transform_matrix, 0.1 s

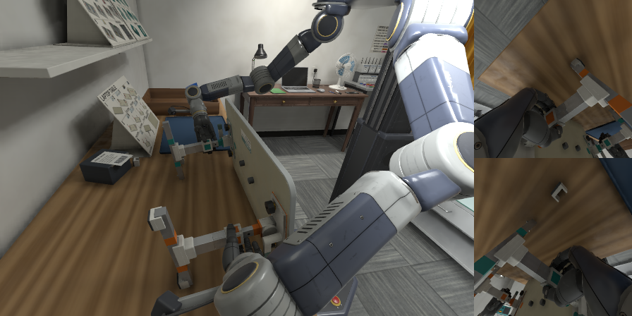R 511 -50 932, -24 97 -5, -14 -9 -99, 30, tips 15 23 124, 21 68 125, 4 68 125, -13 64 122, -28 65 110. L 444 362 936, 5 -99 -11, 17 -10 98, 29, tips 15 -27 124, 21 -71 125, 4 -72 125, -13 -67 122, -27 -69 109. Base. Camera 482 657 1298, -11 -86 -51, -99 9 5
right matrix: 0.961 -0.142 -0.236 0.511 0.225 -0.088 0.970 -0.050 -0.159 -0.986 -0.053 0.932; gripper: 0.030; thumb: 0.015 0.023 0.124; index: 0.021 0.068 0.125; middle: 0.004 0.068 0.125; ring: -0.013 0.064 0.122; little: -0.028 0.065 0.110
left matrix: 0.984 0.173 0.050 0.444 0.067 -0.095 -0.993 0.362 -0.167 0.980 -0.105 0.936; gripper: 0.029; thumb: 0.015 -0.027 0.124; index: 0.021 -0.071 0.125; middle: 0.004 -0.072 0.125; ring: -0.013 -0.067 0.122; little: -0.027 -0.069 0.109
base: 0.000 0.000 0.000

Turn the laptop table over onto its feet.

right matrix: 0.961 -0.143 -0.235 0.512 0.224 -0.090 0.970 -0.050 -0.160 -0.986 -0.054 0.934; gripper: 0.015; thumb: 0.017 0.055 0.113; index: 0.021 0.049 0.119; middle: 0.004 0.057 0.121; ring: -0.013 0.062 0.122
left matrix: 0.983 0.174 0.050 0.445 0.068 -0.096 -0.993 0.363 -0.168 0.980 -0.106 0.937; gripper: 0.015; thumb: 0.018 -0.057 0.113; index: 0.021 -0.054 0.120; middle: 0.005 -0.061 0.122; ring: -0.012 -0.062 0.120; little: -0.027 -0.068 0.109
